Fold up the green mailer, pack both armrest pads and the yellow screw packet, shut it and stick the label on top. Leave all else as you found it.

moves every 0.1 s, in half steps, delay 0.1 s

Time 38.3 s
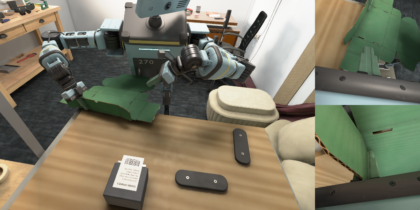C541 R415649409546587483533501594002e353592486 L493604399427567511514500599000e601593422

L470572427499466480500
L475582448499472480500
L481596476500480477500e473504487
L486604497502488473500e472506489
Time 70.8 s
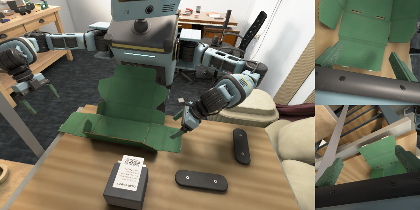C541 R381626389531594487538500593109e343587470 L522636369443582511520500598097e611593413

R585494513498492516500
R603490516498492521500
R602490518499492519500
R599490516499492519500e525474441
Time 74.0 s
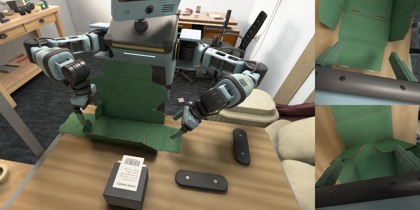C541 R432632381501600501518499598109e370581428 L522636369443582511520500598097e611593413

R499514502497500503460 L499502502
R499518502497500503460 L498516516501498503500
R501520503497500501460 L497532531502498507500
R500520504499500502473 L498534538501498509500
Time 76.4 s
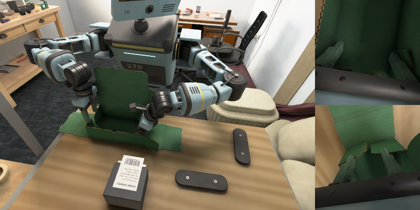C541 R432634381500600499519501598056e370582428 L482647375450585515518494598097e582595391

L584498476494500504500
L605494472493500506500
L608490469493502506500e581496557
L600494463496500505500e564496550
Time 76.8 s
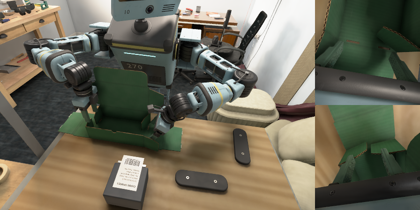C541 R432634381500600499519501598056e370582429 L500646371447584511518498598097e595596398

L582500454499500504500e540500535
L546502436e500502500
L508502424e469502473
L471500435
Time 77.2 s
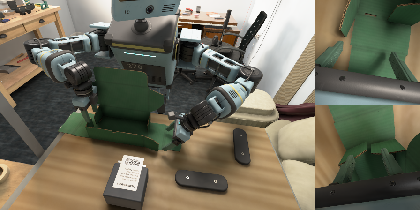C541 R432634381500600499519501598056e370582428 L515646359445583510519500598097e603596405

L449500459
L441500492
L446502524
L472502556
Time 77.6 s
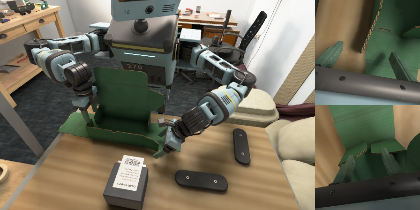C541 R432634381500600499519501598056e370582428 L504646353445583510519500598097e593596397

L495502575e536492524
L489504575e527490519
L464506561499500497500
L437510540500500496500
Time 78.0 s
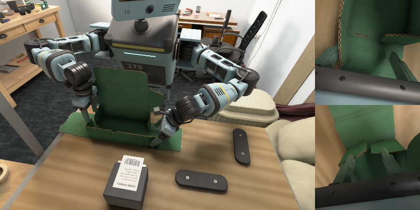C541 R432634381500600499519501598056e370582428 L501646368446583510518501598098e597595400

L417512526501502496500
L413508514501502496500
L420506508499502497500e433496464
L451502500e457490477
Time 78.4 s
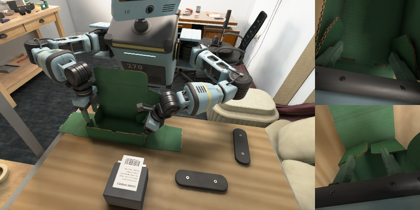C541 R432634381500600499519501598056e370582428 L485648374449585509518500598097e587596394

L480500497e482496491
L498502495
L511500494
L549496489501500496500
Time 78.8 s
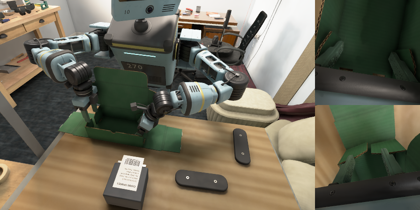C541 R432634381500600498519502598056e370582429 L482648374449585509518501598097e582595391

L588490482500500494500
L602480479498500493500
L603472477499500491500e563478541
L605456476498500484500e548466536
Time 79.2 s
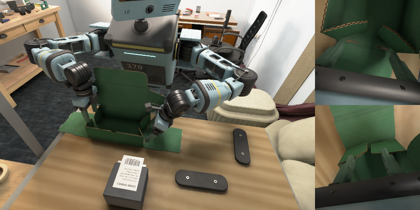C541 R432634381500600498519501598056e370582429 L500645371452588508518500598097e593594397

L604448475497496475500e539462532
L574466479502476477500
L542492484506454483500
L528506487508444484500
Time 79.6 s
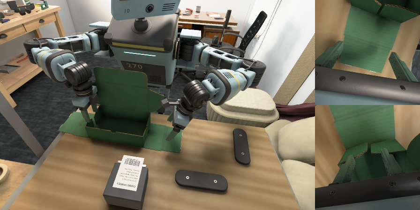C541 R432634381500600498519501598056e370581429 L518637366465593504506498600097e602587404

L528504487508440484500
L528504487508440486500
L528504487508442486500e500486500
L528504489508442486500e496482499
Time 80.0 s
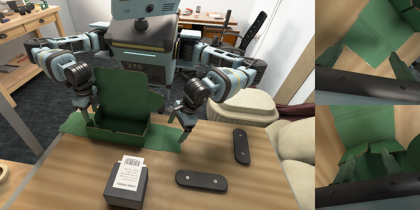C541 R432634381500600499519501598056e370581429 L525637364476597496462494592097e604585406

L527504491508442486500
L527502491508442486500
L529506492508442486500
L530504490508442486500
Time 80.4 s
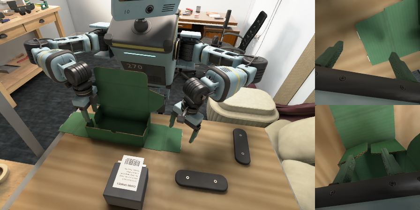C541 R432634381500600499519501598056e370581429 L531638362489599494425496567097e603583405

L529504492508440486500
L528504494508442486500e490490492
L526504495507446488500e491490490
L515502495504466491500e493494497
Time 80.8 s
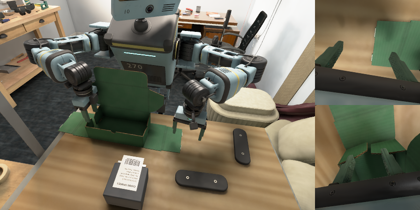C541 R432634381500600499519501598056e370581429 L538639361502600497404503528097e601581404

L503502497501488496500e495500496
hold
hold
hold
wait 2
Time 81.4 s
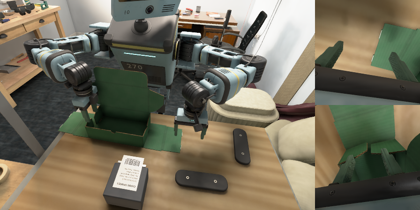C541 R432634381500600499519501598056e370582428 L539639360505600499402505518097e600581403

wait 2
L497506501500500500460
L494510504500500500460
L497514503500500500460
L498518499500500500460
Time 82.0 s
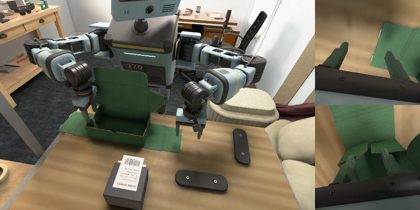C541 R432634381500600499519501598056e370582428 L538640361505600499402505518071e600581403

L499522497500500500460
L499524497500500500460
L499524497500500500465
L501526498
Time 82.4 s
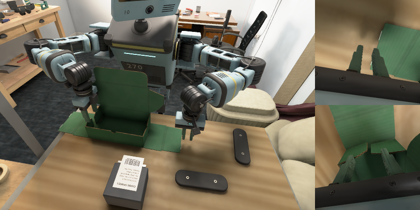C541 R432634381500600499519501598056e370582428 L538645361505600499402505518013e600583403

L499528497
L499528497
L499526497
L498524499e500502500
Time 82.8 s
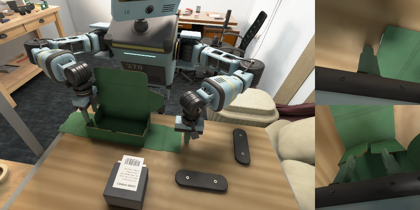C541 R432634381500600499519501598056e370582428 L538651361505600499402505518000e600586402

L498516499
hold
hold
L487504501
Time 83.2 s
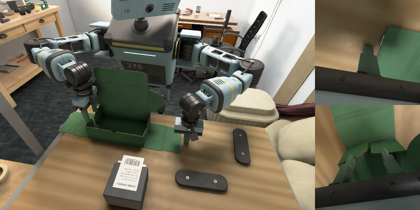C541 R432634381500600499519501598056e370581429 L538652361505600498402505518000e600586402

L473504503
L469504503
L475502503
L485496501502500507500
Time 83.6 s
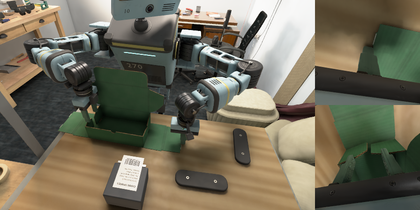C541 R432634381500600499519501598056e370581429 L535652362506600498402506518000e597586400

L487488501502502516500
L487478501504500523500
L485474501506500528500
L482476502507502537500
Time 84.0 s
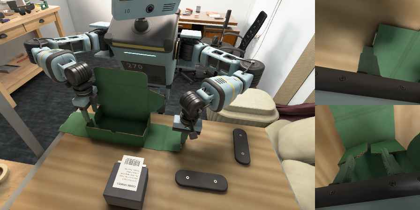C541 R432634381500600499519501598056e370581429 L534649362496600500402496518000e600586402

L482478502508502541500
L477480504509502544500
L473486505509500544500
L466500506507500543500
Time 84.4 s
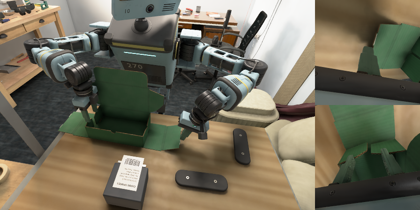C541 R432634381500600499519501598056e370581429 L532644362467594506407467517000e607588408

L456516509508502541500e512524513
L454528508508502535500e503520503
L455530506505500526500
L452526507503500514500
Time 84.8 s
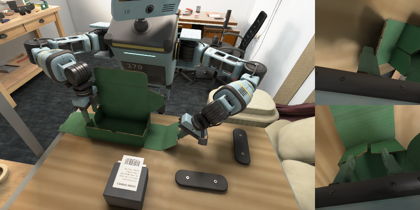C541 R432634381500600499519501598056e370581428 L525647364443581511420442515000e610593411

L450526509
L471506504504500501500
L488498504509500499500
L494484504515500499500
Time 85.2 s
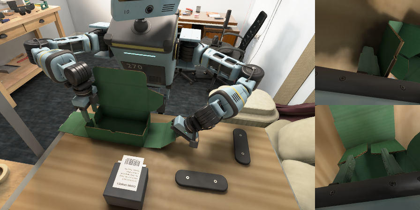C541 R432634381500600499519501598056e370581429 L517650366439578513423438513000e607596409

L491470507520500499500
L486462510520500499500
L481458510519498501500
L477458510519498501500
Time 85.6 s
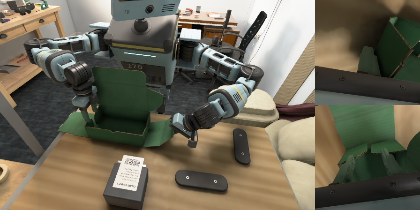C541 R432634381500600499519501598056e370581429 L515644367440576524422437505000e604594406

L475464510519500501500
L483480506512500502500
hold
hold
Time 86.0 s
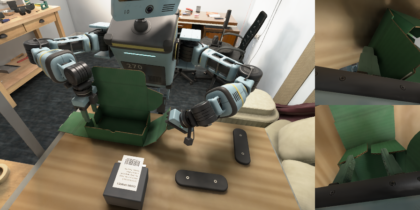C541 R432634381500600499519501598056e370581429 L511637369439573531423436497000e601593403

hold
R503528503 L495500509507500498540
R501528503 L487496518511500498540e492492493
L468486522511500498540
L448476523510500497533
